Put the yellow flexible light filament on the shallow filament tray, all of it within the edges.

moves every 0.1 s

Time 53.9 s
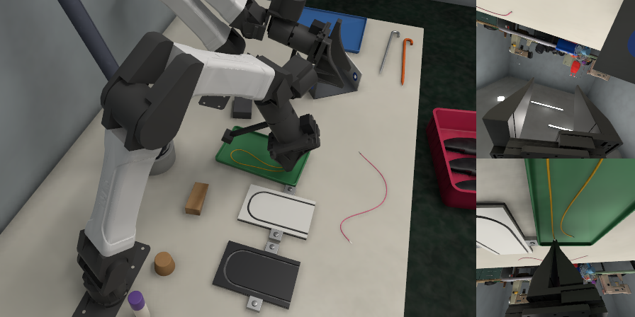C549 R528666398554584494511500599001 L563644446590516460540501592075

R504503498500501501500
hold
hold
hold
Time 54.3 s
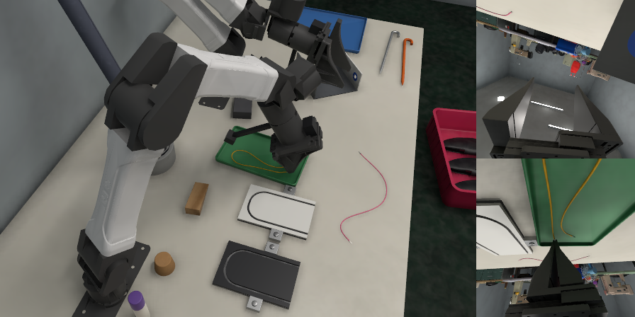C549 R529666398553584494512500599001 L563644446590516460540501592075

hold
hold
hold
hold
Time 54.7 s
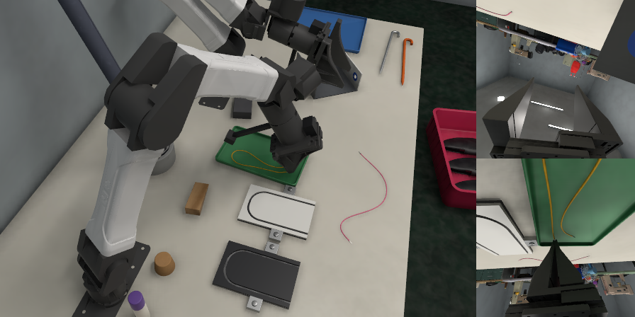C549 R529666398553584494512500599001 L563644446590516460540501592075

hold
R500504501
R501505501500500501520
R502504500
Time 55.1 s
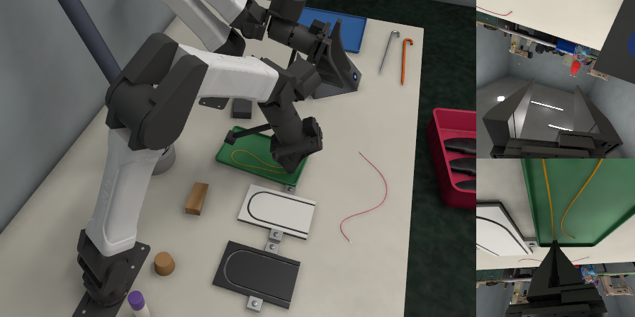C549 R529666398553584494512500599001 L563644446590516460540501592075

hold
R501501501
hold
hold
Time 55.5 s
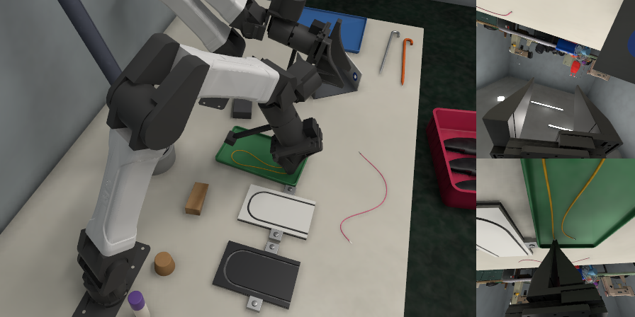C549 R529667398553585493512500599001 L563644446590516460540501592075

hold
hold
R501499501
R502490501500500498500
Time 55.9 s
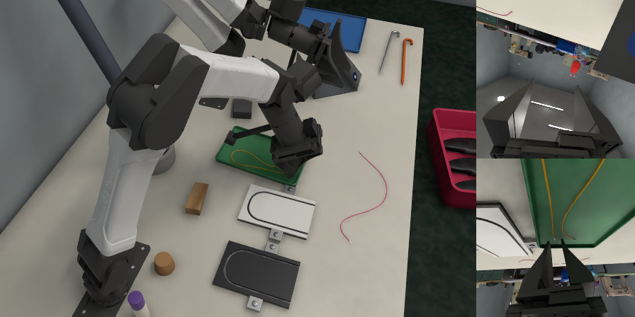C549 R529667398553585494512500599021 L563644446590516460540501592075

R502478500500500496540
R502460497500498491540
R499446497500494486540
R493442495500491484531
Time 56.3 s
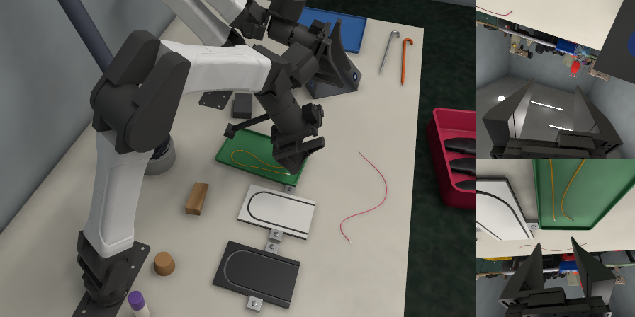C549 R530654397562578495509500600063 L563644446590516460540501592075

R487447491499490485500
R486457487499491487500
R488467487500492490500
R492480491500495494500
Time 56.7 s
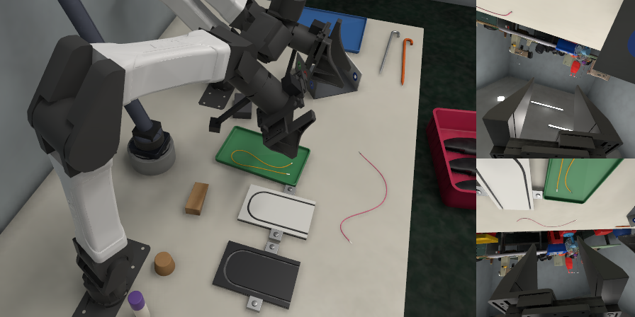C549 R525636393575566503497500600075 L563644446590516460540501592075

hold
hold
hold
hold
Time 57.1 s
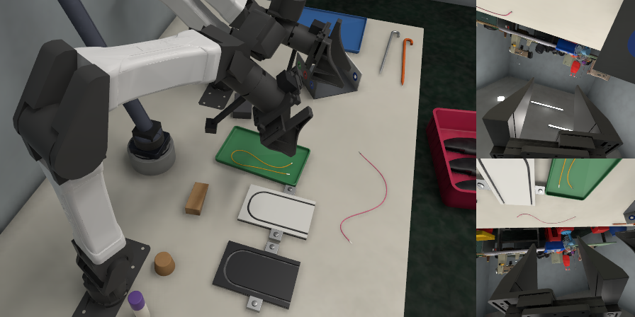C549 R524634392576565504495500600075 L563644446590516460540501592075

hold
hold
hold
hold
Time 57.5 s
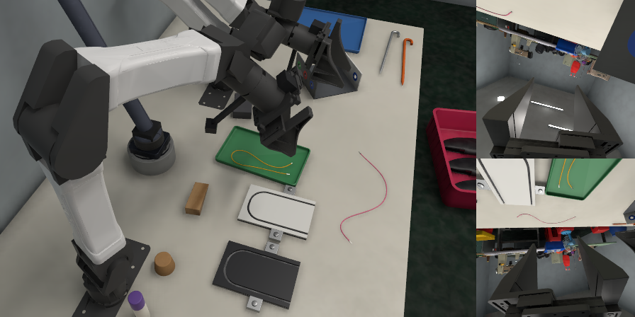C549 R524634392576565504495500600075 L563644446590516460540501592075

hold
hold
hold
hold
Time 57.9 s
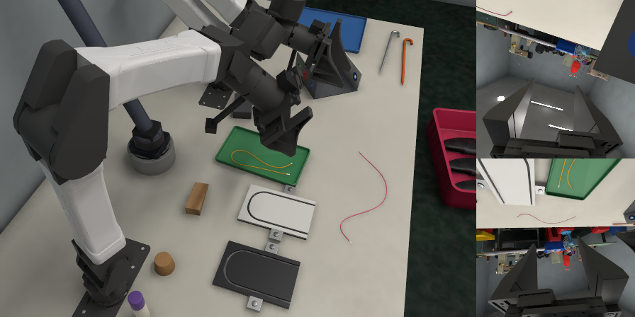C549 R524634392576565504495500600075 L563644446590516460540501592075

hold
hold
hold
hold
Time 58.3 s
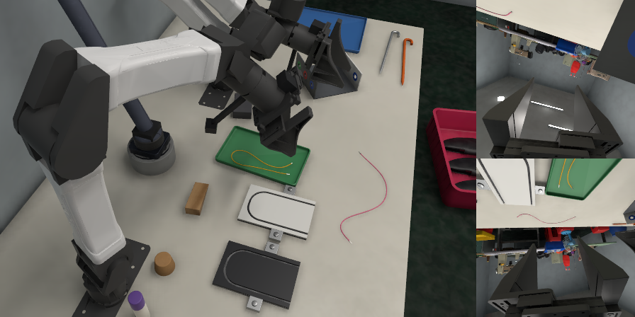C549 R524634392576565504495500600075 L563644446590516460540501592075

hold
hold
hold
hold
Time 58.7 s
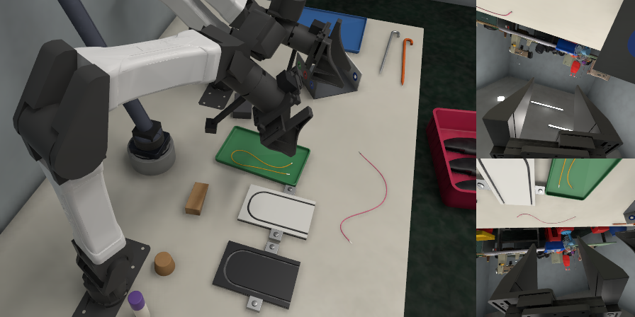C549 R524634392576565504495500600075 L563644446590516460540501592075

done
